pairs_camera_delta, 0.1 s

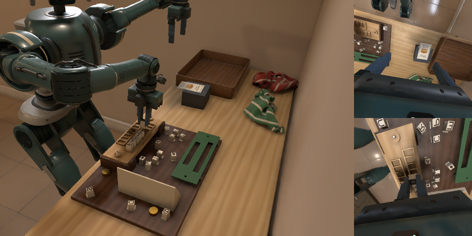R -117 11 1036, -11 85 52, 92 29 -27, 17. L 1 -332 1184, -6 83 55, 38 -49 78, 110. Base. Camera 715, 6 -83 -55

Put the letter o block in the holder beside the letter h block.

R: position x=+0 y=+4 z=+3 grip=-17 | L: position x=+0 y=+0 z=+0
